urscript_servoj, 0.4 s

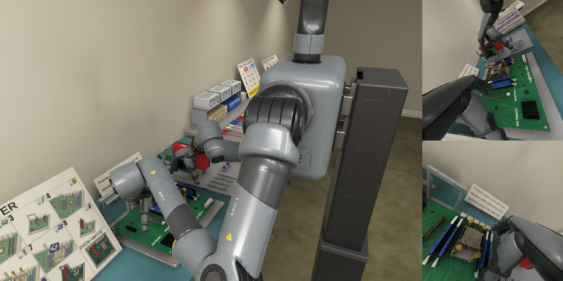R joints 0 13 -51 119 -28 -94 64, 424 -52 132, 1 -1 -100, 95 -30 1, 96, tips 17 -13 122, 29 106 123, 6 107 124, -13 40 67. L joints -4 43 -19 127 56 -69 -27, 432 171 117, 0 0 -100, -46 89 0, 96, tips 17 13 122, 29 -106 123, 6 -107 125, -13 -40 67. Torso joints 780. Base. Camera -33 741 702, 37 -83 -43, -91 -41 0
servoj([-0.0074, 0.2207, -0.8903, 2.0830, -0.4818, -1.6489, 1.1168]) # right
rq_move(0) # right
set_thumb([0.017, -0.013, 0.122]) # right
set_index([0.029, 0.106, 0.123]) # right
set_middle([0.006, 0.107, 0.124]) # right
set_ring([-0.013, 0.040, 0.067]) # right
servoj([-0.0651, 0.7507, -0.3268, 2.2190, 0.9837, -1.2122, -0.4753]) # left
rq_move(0) # left
set_thumb([0.017, 0.013, 0.122]) # left
set_index([0.029, -0.106, 0.123]) # left
set_middle([0.006, -0.107, 0.125]) # left
set_ring([-0.013, -0.040, 0.067]) # left
set_torso([0.780])
set_base([0.000, 0.000, 0.0000])

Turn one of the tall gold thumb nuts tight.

servoj([-0.0064, 0.2414, -0.8487, 2.1209, -0.4487, -1.6516, 1.0745]) # right
rq_move(38) # right
set_thumb([0.017, 0.000, 0.124]) # right
set_index([0.028, 0.095, 0.125]) # right
set_middle([0.006, 0.095, 0.125]) # right
servoj([-0.0643, 0.7503, -0.3278, 2.2192, 0.9824, -1.2126, -0.4741]) # left
rq_move(41) # left
set_thumb([0.017, 0.002, 0.124]) # left
set_index([0.028, -0.089, 0.125]) # left
set_middle([0.006, -0.096, 0.125]) # left
set_base([0.000, 0.000, 0.0001])
